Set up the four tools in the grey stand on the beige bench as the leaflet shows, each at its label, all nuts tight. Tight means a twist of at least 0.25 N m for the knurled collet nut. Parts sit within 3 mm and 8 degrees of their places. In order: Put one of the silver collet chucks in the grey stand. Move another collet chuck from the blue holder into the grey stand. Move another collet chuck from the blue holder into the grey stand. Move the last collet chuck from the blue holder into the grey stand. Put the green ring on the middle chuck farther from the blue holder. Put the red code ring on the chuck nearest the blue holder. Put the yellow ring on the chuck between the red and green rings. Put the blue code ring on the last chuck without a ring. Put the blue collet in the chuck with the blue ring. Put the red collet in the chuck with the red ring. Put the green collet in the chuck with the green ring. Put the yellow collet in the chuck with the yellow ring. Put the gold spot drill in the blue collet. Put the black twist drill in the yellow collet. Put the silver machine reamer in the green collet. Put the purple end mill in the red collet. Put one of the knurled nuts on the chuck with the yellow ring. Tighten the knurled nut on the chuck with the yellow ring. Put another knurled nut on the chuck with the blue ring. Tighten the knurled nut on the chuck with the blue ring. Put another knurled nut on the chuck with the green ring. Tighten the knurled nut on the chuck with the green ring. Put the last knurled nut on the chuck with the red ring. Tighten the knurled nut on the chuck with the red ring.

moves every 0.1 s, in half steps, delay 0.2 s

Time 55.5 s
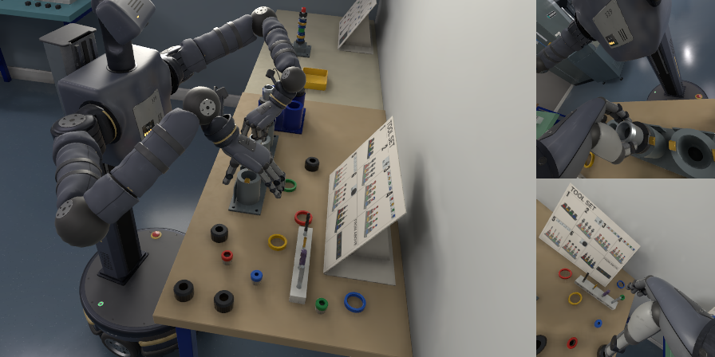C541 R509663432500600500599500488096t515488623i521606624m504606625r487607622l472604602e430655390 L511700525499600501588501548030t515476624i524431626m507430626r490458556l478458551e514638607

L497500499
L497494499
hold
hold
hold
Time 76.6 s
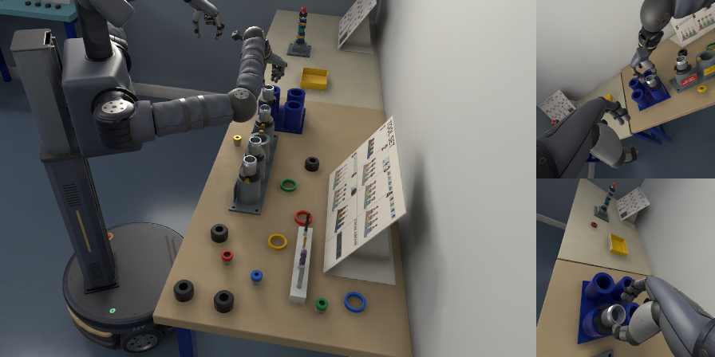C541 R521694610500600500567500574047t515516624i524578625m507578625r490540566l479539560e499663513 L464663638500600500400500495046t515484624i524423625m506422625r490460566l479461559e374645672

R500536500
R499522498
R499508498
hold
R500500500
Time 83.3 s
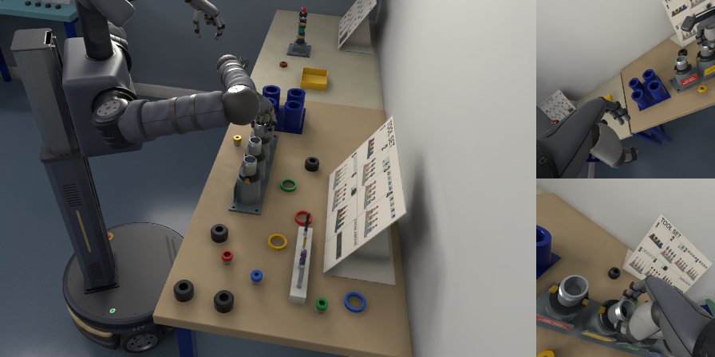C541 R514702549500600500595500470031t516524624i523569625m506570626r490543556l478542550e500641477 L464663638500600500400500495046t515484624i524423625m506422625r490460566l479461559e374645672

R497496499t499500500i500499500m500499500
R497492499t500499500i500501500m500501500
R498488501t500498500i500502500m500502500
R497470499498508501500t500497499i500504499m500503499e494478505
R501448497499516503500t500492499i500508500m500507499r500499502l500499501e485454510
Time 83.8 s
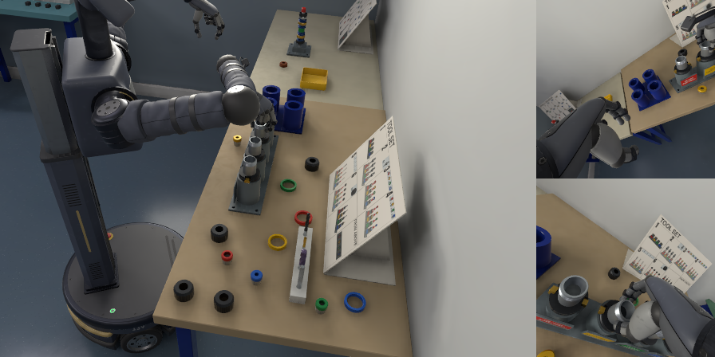C541 R514701549501600500595499470035t515521625i524571625m506572626r490543556l478542550e500641477 L464663638500600500400500495046t515484624i524423625m506422625r490460566l479461559e374645672

R506434490499522503500t500485499i500516500m500515499r500497503l501498505e475432504
R512434480500526500500t500488500i500512500m500511500r500498506l500499504e470430500
R522460468500530500500t500494500i500506500r500499504l501499506e479456495
R532492458498534501500e486476491
R544522446500534500500r500500502l501499504e493492483
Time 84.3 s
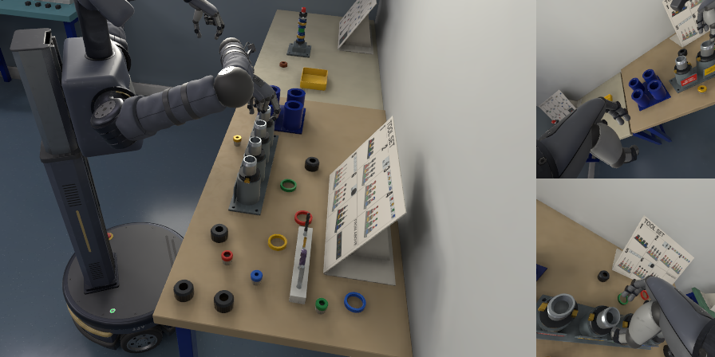C541 R516686546500600500588500453063t515508624i524586625m506586625r490540560l478540555e494626478 L464663638500600500400500495046t515484624i524423625m506422625r490460566l479461559e374645672

R550540436500534500500r500500502e502510474
R553548432500534500500r500500502e509526473
R549550434500534500500r500500502e510532477
R543550444500534500500r500500502
R535550455499534498500r500500502
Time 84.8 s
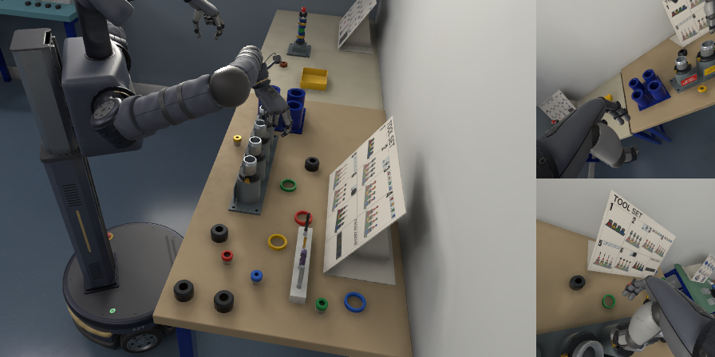C541 R529695530500600500569501427063t515508624i524586625m506586625r490540564l479539559e495630471 L464663638500600500400500495046t515484624i524423625m506422625r490460566l479461559e374645672

R529558460497532499500
R526568464498528501500
R520578474500524500500e515540508
R513582482500522500500e516548510
R507574492499520498500
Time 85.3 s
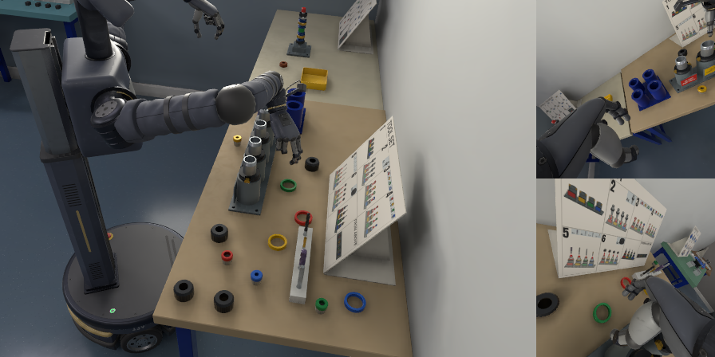C541 R538712518499600500544500410063t515508624i524586625m506586625r490540566l479539559e499640471 L464663638500600500400500495046t515484624i524423625m506422625r490460566l479461559e374645672

R503562496499518498500
R501536497
hold
hold
hold
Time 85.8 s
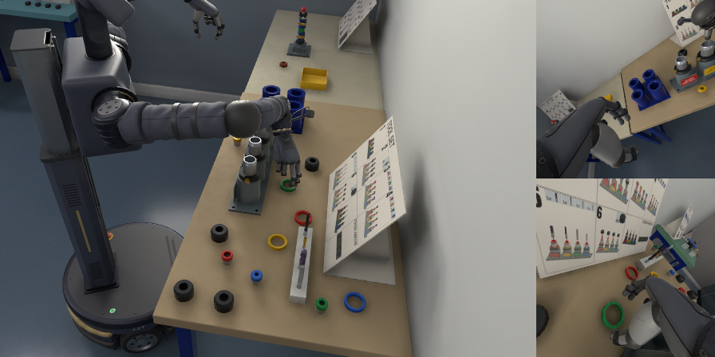C541 R539727516500600499531500405063t515508624i524586625m506586625r490540566l479539559e501649474 L464663638500600500400500495046t515484624i524423625m506422625r490460566l479461559e374645672

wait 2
R501500502
hold
R501502502
hold
R500500500
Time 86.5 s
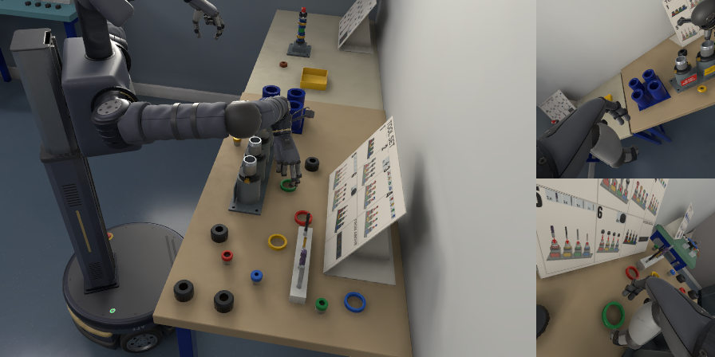C541 R539727517500600500531500405063t515508624i524586625m506586625r490540566l479539559e501649474 L464663638500600500400500495046t515484624i524423625m506422625r490460566l479461559e374645672

hold
R500506500
R500522500
R499534498
R501536497
R501526497
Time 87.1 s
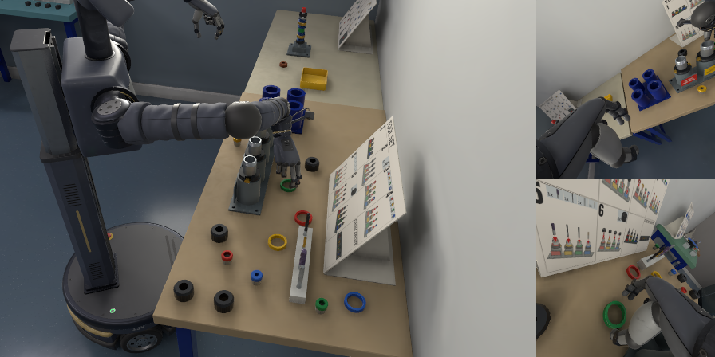C541 R539730517500600500531500405063t515508624i524586625m506586625r490540566l479539559e502651474 L464663638500600500400500495046t515484624i524423625m506422625r490460566l479461559e374645672

hold
R500502500
hold
hold
Rt500507501i500495500m500495500
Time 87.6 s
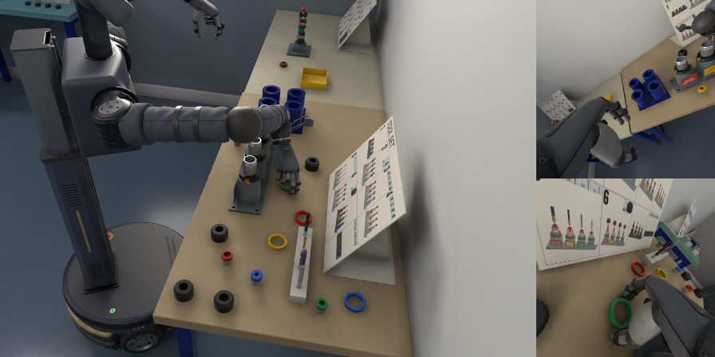C541 R539735516500600500531500405063t515508624i524586625m506586625r490540566l479539559e502653475 L464663638500600500400500495046t515484624i524423625m506422625r490460566l479461559e374645672

hold
Ri500495500m500495500
Rt500503500i500495500m500495500
Rt499503500i500495500m500495500
Rt499498500i500495500m500495500
Rt500503500i500499500m500498500
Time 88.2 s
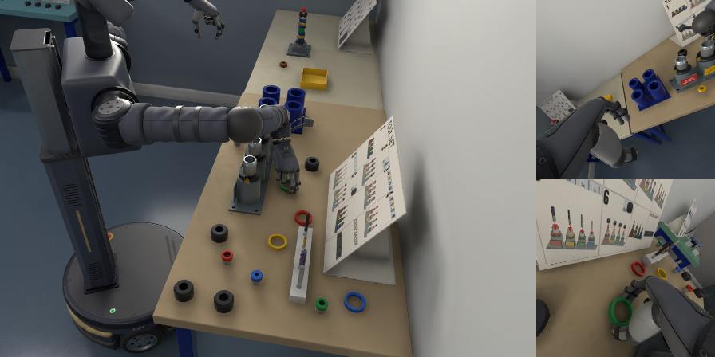C541 R539735517500600500531500405049t515514625i524579626m506579626r490540566l479539559e502653475 L464663638500600500400500495046t515484624i524423625m506422625r490460566l479461559e374645672

Rt501513498i499496499m500495498r500500498l500500498
Rt502523496i499493499m500492498r500500497
Rt502524495i499490498m500490497l501500497
R500498500t502524495i499487498m499487497r500500497
R500494500r500500497l501501498
R500478500500498500500l500500498
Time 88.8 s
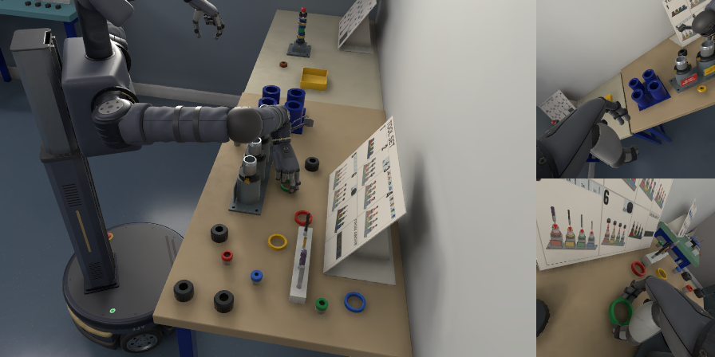C541 R539735516500600500531500405046t516517624i524578625m507578625r490540563l479539557e502653475 L464663638500600500400500495046t515484624i524423625m506422625r490460566l479461559e374645672

R500456500500490500500r500500497l500500498
R498436501500484500500e489458479
R499420498500482500500t501524495m500488497r500501497l500501498e486450478
R499414498500482500500e483450475
R500414500501482502500e483456475
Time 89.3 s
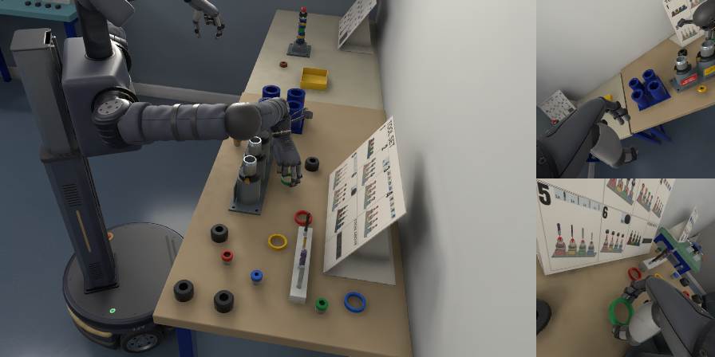C541 R540721516500600500540500409046t516516624i524577625m506577625r490540559l479540554e500645471 L464663638500600500400500495046t515484624i524423625m506422625r490460566l479461559e374645672

R500414500501480502500r500501498l500501498e481458476
R500412500500480500500e480458479
R488416504500478500500e479460477
R472420508500474500500r499502499e476460476
R448436513500470500500
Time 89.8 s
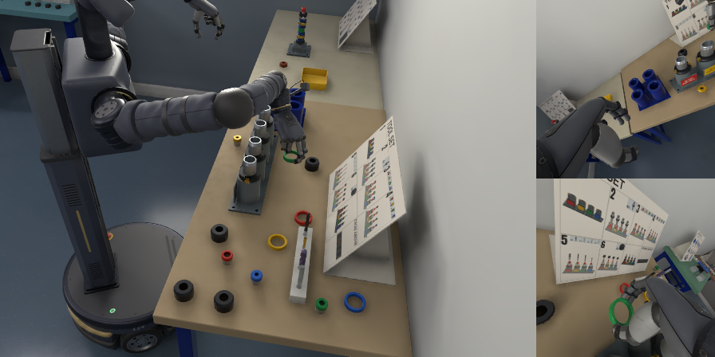C541 R539700517500600500555500417046t515516624i524577625m506577625r490541556l478541551e495633464 L464663638500600500400500495046t515484624i524423625m506422625r490460566l479461559e374645672

R425460521500468500500
R407484526500468500500
R401500527498470501500
R419514522498474501500e495488503
R447528516501480502500
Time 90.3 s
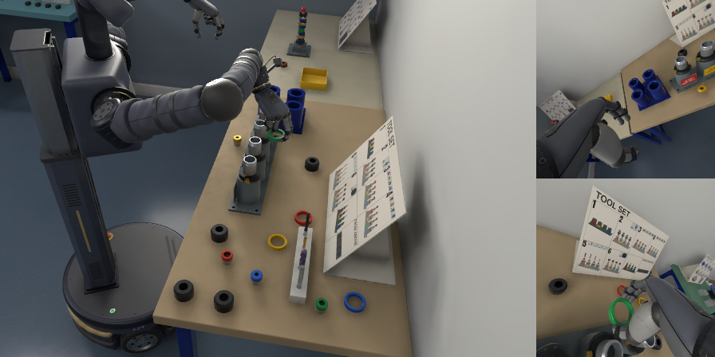C541 R521688522500600500577500436046t515516624i524577625m506577625r490543556l478541551e490627459 L464663638500600500400500495046t515484624i524423625m506422625r490460566l479461559e374645672

R472528508501488502500
hold
R500504500
R500500500501500502500
hold
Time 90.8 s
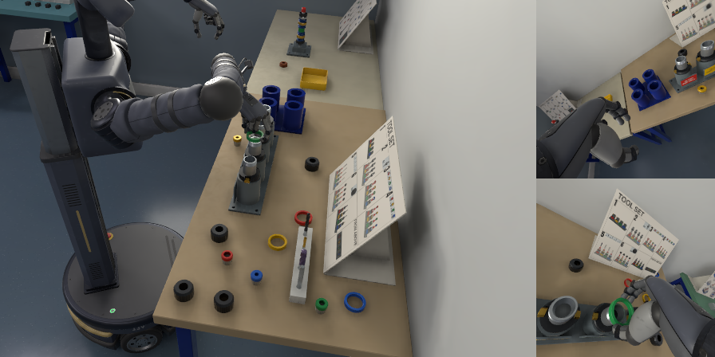C541 R510693525500600500585500447046t515516624i524577625m506577625r490543556l478541551e490627460 L464663638500600500400500495046t515484624i524423625m506422625r490460566l479461559e374645672

R500500500
R500504500
R501510502497500499500
R501520502
R501532502
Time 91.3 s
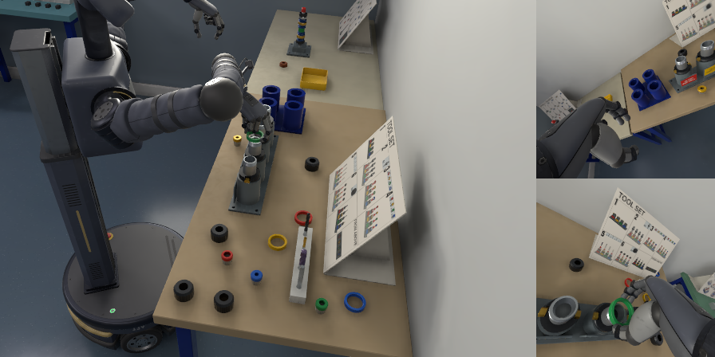C541 R510694525500600500585500447046t515516624i524577625m506577625r490543556l478541551e491627460 L464663638500600500400500495046t515484624i524423625m506422625r490460566l479461559e374645672

R500542500
R499548498
R499544498
R500530500
R500514500
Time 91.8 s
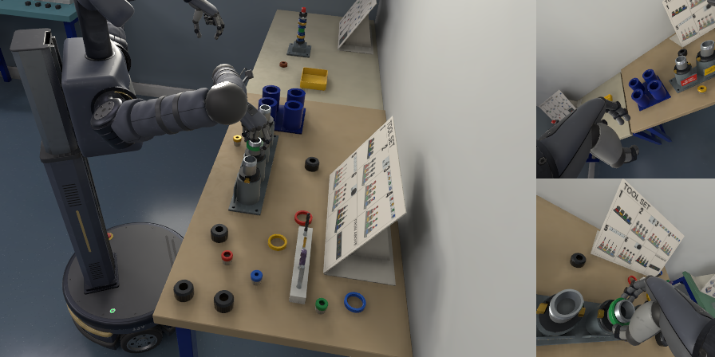C541 R510704525500600499585500447046t515516624i524577625m506577625r490543556l478541551e494633462 L464663638500600500400500495046t515484624i524423625m506422625r490460566l479461559e374645672

R500504500
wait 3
Rt500518497i499491499m500491498
R500498500t500506500i500497500m500497500
Rt500499500i500501500m500501500
R500492500t500498500i500502500m500502500
R500468500500496500500t500497500i500503500m500503500e488480490
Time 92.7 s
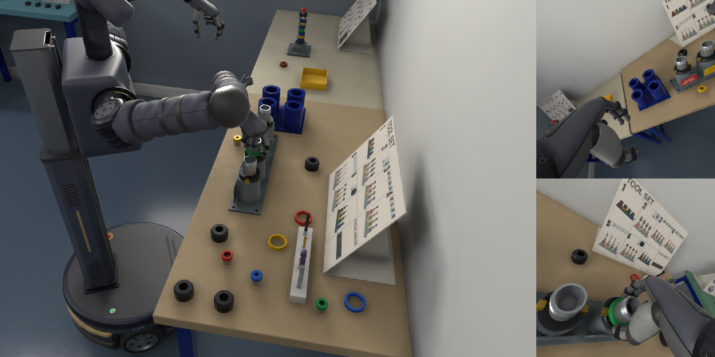C541 R511707525500600499585500447048t515515625i524578625m506578626r490543556l478541551e494634463 L464663638500600500400500495046t515484624i524423625m506422625r490460566l479461559e374645672

R500442500502492499500t500497500i500504500m500504500e479468482
R501424497502490499500t500494500i500506500m500506500r500498504l500499504e475466473
R506420490500488500500r500499504l500499503
R524446472500484500500i500503500r500498507l501498506
R542480451501480502500t500499500r500500504l501500503
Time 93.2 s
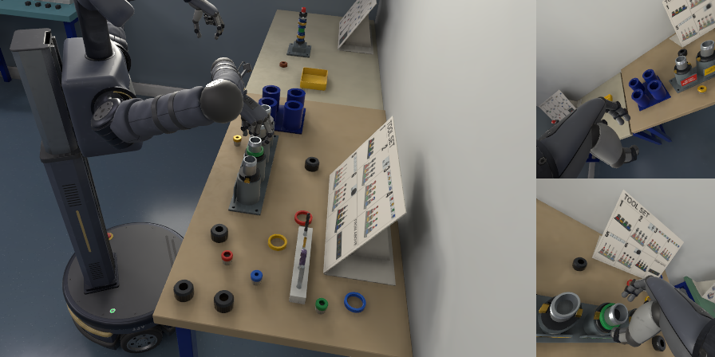C541 R511691524500600500588500453061t515509625i524584625m506585626r490542559l478541554e489627457 L464663638500600500400500495046t515484624i524423625m506422625r490460566l479461559e374645672

R554520438501480502500r500500503l500500503
R556550435500482500500r500500502l500500502
R556562435499482498500r500500502e477552433
R556562435499482498500r500500502e472548438
R556560435500484500500l501500501e472552442 L498500501
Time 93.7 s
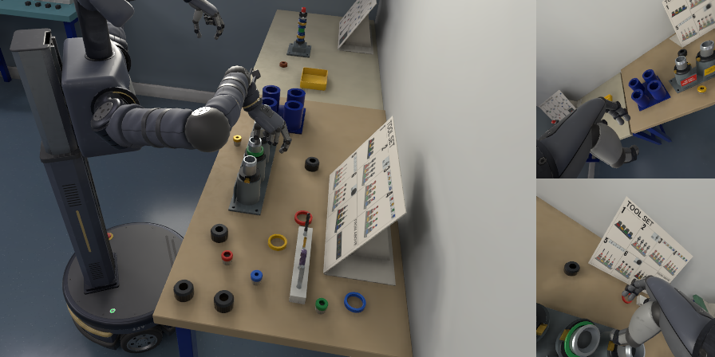C541 R525697508499600500595501470063t515508625i524585625m506586626r490541564l478540558e483638438 L464663637500600500400500495046t515484624i524423625m506422625r490460566l479461559e374645672

R555562433502484499500r500499501e470546450
R557564432501484497500
R558562434499484498500r500499501
R557560437500482500500e476546467
R552560439502482499500e480544474
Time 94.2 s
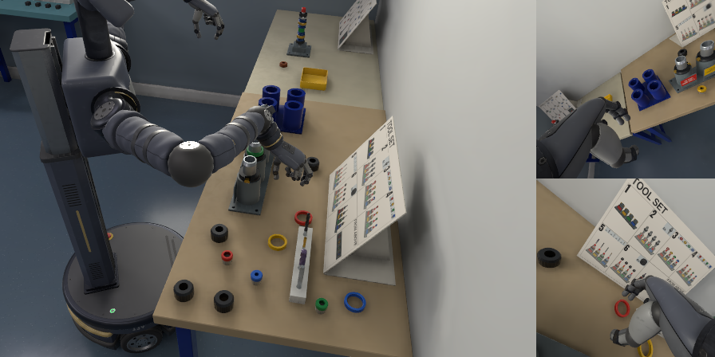C541 R540714490499600499599501485063t515508625i524585625m506586626r490540566l479540559e475650425 L464663637500600500400500495046t515484624i524423625m506422625r490460566l479461559e374645672

R538558456501486497500
R523552475501492497500
R511532490
hold
R498500501500500500500
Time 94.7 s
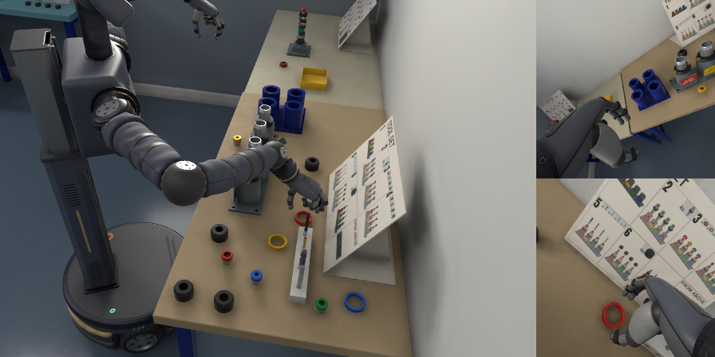C541 R549727480500600500600500496063t515508625i524585625m506586626r490540566l479540559e473657422 L464663637500600500400500495046t515484624i524423625m506422625r490460566l479461559e374645672

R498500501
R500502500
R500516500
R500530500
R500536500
